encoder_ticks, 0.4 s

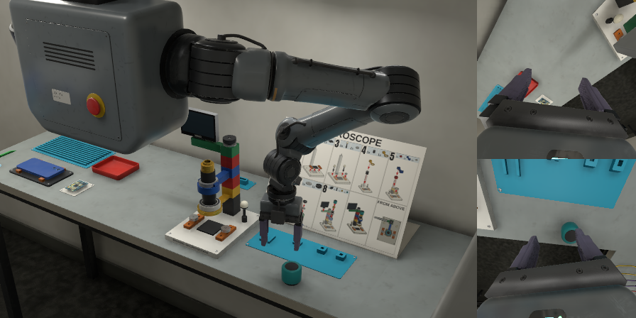R joints 77 54 -125 125 -54 -31 -44, 264 -255 93, -1 0 -100, 30 -95 0, 72. L joints 106 46 -126 108 -64 4 -87, 454 276 237, 0 0 -100, -83 -56 0, 94. Torso joints 514. Base. Camera -789 -844 914, 74 50 -44, 55 -83 -2
2928,2661,626,3474,1429,1700,1548,72,3258,2575,616,3281,1322,2088,1058,94,514,0,0,2048

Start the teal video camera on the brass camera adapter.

2864,2747,634,3442,1502,1680,1264,72,3258,2575,616,3281,1321,2088,1059,94,514,0,0,2048
